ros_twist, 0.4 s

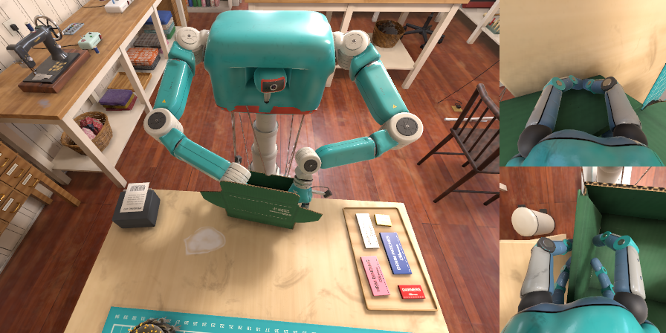R 413 -101 944, -35 -13 -93, 67 66 -34, 33, tips 0 -20 121, 28 0 122, 0 27 123, -21 0 122. L 486 123 922, 46 -7 -88, 71 63 32, 12, tips 0 7 120, 7 0 119, 0 -18 120, -19 0 120. Base. Camera 831 6 1683, -58 -6 -81, -8 100 -2

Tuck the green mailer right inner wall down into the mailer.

right_twist: {linear: {x: -0.022, y: 0.001, z: -0.002}, angular: {x: -0.01, y: 0.26, z: 0.00}}
right_gripper: {position: 0.035}
right_thumb: {thumb_x: 0.000, thumb_y: -0.014, thumb_z: 0.006}
right_index: {index_x: -0.007, index_y: 0.000, index_z: 0.006}
right_middle: {middle_x: 0.000, middle_y: 0.014, middle_z: 0.007}
right_ring: {ring_x: -0.023, ring_y: 0.000, ring_z: 0.009}
left_twist: {linear: {x: 0.000, y: 0.000, z: 0.000}, angular: {x: 0.00, y: 0.00, z: 0.00}}
left_gripper: {position: 0.000}
left_thumb: {thumb_x: 0.000, thumb_y: 0.000, thumb_z: 0.000}
left_index: {index_x: 0.000, index_y: 0.000, index_z: 0.000}
left_middle: {middle_x: 0.000, middle_y: 0.000, middle_z: 0.000}
left_ring: {ring_x: 0.000, ring_y: 0.000, ring_z: 0.000}
cmd_vel: {linear: {x: 0.000, y: 0.000}, angular: {z: 0.000}}
